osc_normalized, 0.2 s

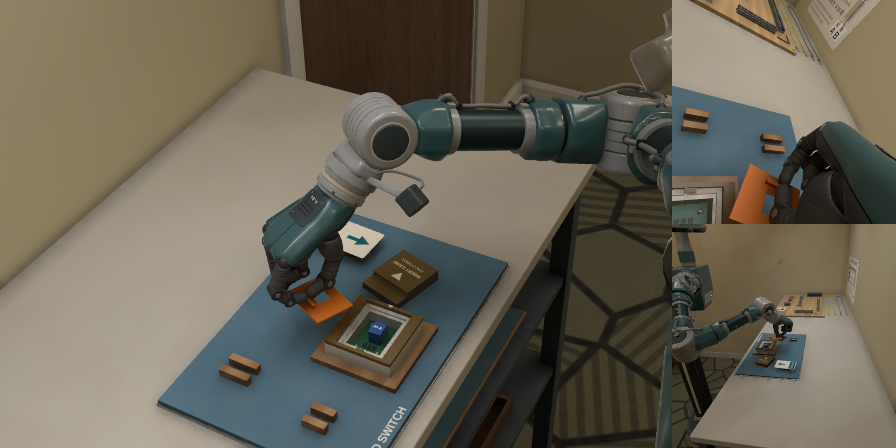R 506 -207 73, 5 7 -100, 68 72 9, 0, tips 18 38 107, 19 52 108, 7 45 62, -10 43 56, -22 42 51. Camera 161 612 920, 26 -72 -64, -95 -30 -6

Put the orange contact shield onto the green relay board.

[-0.090, -0.025, -0.003, 0.019, 0.000, -0.377, 1.00, 0.000, 0.000, 0.000, 0.000, 0.000, 0.000, 0.000, 0.000, 0.000, 0.000, 0.000, 0.000, 0.000, 0.000, 0.000]
